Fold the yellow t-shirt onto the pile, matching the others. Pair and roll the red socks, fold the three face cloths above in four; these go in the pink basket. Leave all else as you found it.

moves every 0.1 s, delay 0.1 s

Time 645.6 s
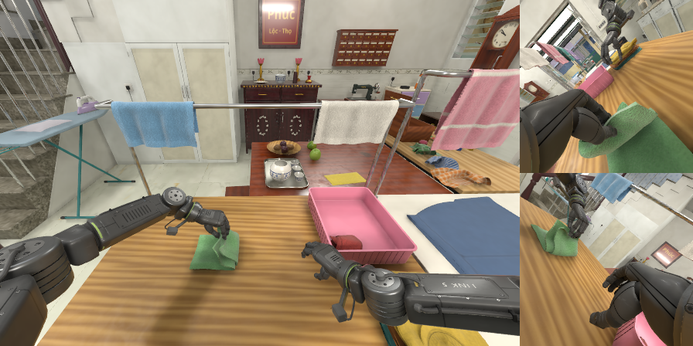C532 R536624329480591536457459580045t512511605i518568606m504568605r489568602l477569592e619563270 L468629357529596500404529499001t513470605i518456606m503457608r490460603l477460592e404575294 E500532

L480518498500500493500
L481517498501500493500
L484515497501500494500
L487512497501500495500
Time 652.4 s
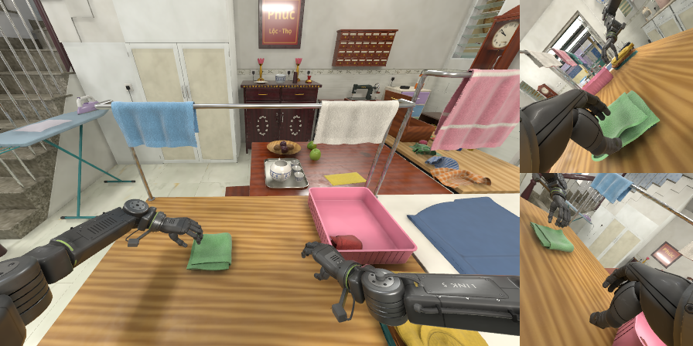C532 R536624329480591536457459580045t512511605i518568606m504568605r489568602l477569592e619563271 L442634355537593501407537497040t513487604i518434605m503434605r489434602l477432591e398580287 E500532

hold
hold
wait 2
L500501499t500498500i500501500r500502500l500502500
L501503499t500492500i500504500m500502500
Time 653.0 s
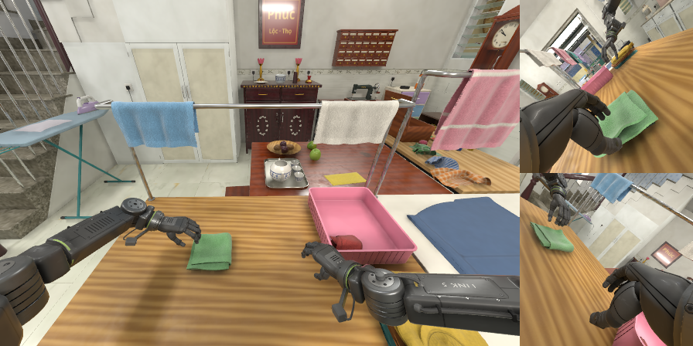C532 R536624329480591536457459580045t512511605i518568606m504568605r489568602l477569592e619563271 L440634355536593501407536496040t513487604i518434605m503434605r489434602l477432591e397579287 E500532

L501505499t500498500i500501500m500501500
L501506499500499499500t500492499i500504500m500503500
L501506499t500502500i500499500m500501500
L501507499i500499500
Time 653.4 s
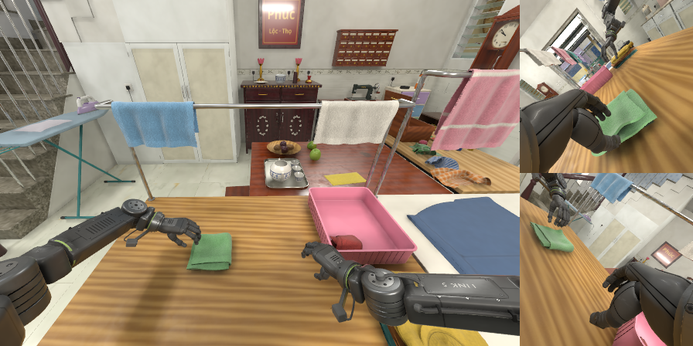C532 R536624329480591536457459580045t512511605i518568606m504568605r489568602l477569592e619563271 L440635355536593501407536496033t513482604i518437605m503436605r489436602l477434591e398580287 E500532

L502507499500500499500i500499500
L502507499500500499500
L502507499t500501500
L502507499500499499500
